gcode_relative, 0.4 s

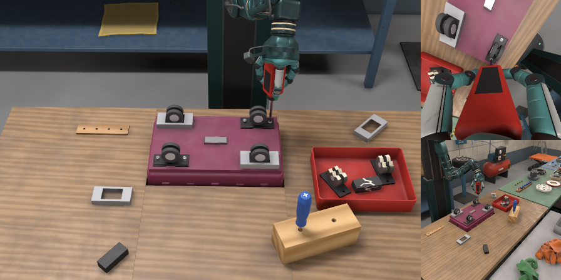R 387 184 188, 2 -3 -100, -99 -15 -1, 34, tips 0 -30 150, 25 15 150, -15 9 148. Base. Camera 1474 277 1096, -68 -17 -72, -23 97 -1

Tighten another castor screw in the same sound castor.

G91 G1 X-0.7 Y-0.2 Z8.2 A0.0 B0.0 C7.3 S32.4
